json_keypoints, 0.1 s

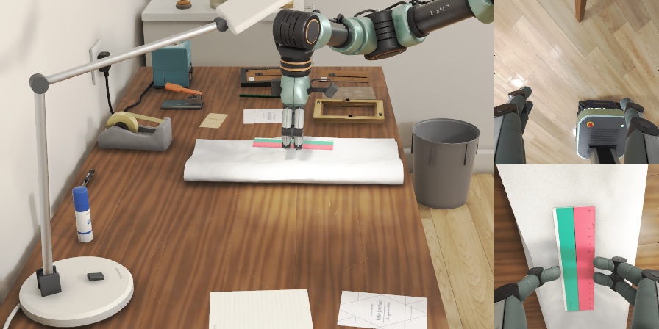R 444 -473 766, 4 1 -100, 74 67 4, 42, tips 0 -29 130, 12 29 131, -12 29 131. L 543 237 639, 0 0 -100, 0 -100 0, 126, tips 0 75 145, 12 -74 147, -12 -74 147. Camera 1500 614 1429, -59 -69 -42, -75 66 -2
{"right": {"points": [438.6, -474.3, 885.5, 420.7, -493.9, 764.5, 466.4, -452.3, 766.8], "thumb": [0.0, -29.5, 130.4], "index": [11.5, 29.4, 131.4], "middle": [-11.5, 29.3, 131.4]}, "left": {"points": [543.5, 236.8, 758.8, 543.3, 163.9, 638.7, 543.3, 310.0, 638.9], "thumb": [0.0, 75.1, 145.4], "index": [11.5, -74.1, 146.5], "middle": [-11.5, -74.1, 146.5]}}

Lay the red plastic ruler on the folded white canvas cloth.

{"right": {"points": [441.7, -474.2, 860.7, 424.6, -490.6, 740.8, 458.4, -458.3, 740.7], "thumb": [0.0, -17.6, 124.6], "index": [11.5, 19.6, 127.2], "middle": [-11.5, 18.5, 127.2]}, "left": {"points": [543.7, 236.9, 758.6, 543.5, 164.0, 638.5, 543.6, 310.1, 638.6]}}
